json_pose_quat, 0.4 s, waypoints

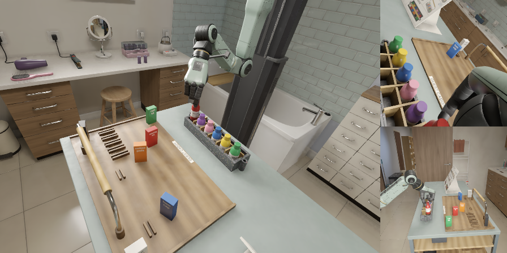R 464 83 138, -2 0 -100, 82 57 -2, 8, tips 19 37 149, 21 74 150, 8 54 76, -14 51 67. Base. Camera 966 550 527, -57 -55 -61, -75 65 12
{"arm": {"position": [0.464, 0.083, 0.138], "rotation": [0.007, -0.462, -0.887, 0.006], "gripper": 0.008, "thumb": [0.019, 0.037, 0.149], "index": [0.021, 0.074, 0.150], "middle": [0.008, 0.054, 0.076], "ring": [-0.014, 0.051, 0.067]}, "base": [0.000, 0.000, 0.000]}

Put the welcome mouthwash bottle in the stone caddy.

{"arm": {"position": [0.463, 0.083, 0.101], "rotation": [0.005, -0.462, -0.887, 0.004], "gripper": 0.000, "thumb": [0.020, 0.047, 0.145], "index": [0.023, 0.064, 0.147], "ring": [-0.014, 0.050, 0.068]}}
